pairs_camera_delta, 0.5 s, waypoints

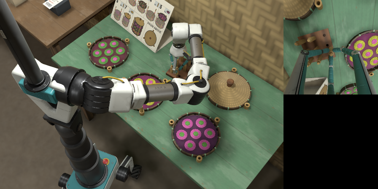R 191 -137 1741, 5 53 84, -99 14 -2, 13, tips 0 -11 199, 11 7 199, -11 7 199. Base. Camera 1494, -5 -54 -84

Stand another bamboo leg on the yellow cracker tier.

position x=-63 y=+23 z=-10 rotation rx=-0.2 ry=-0.1 rz=+0.1 grip=-13 thumb thumb_x=+0 thumb_y=+12 thumb_z=-4 index index_x=-17 index_y=-10 index_z=-7 middle middle_x=+16 middle_y=-10 middle_z=-6
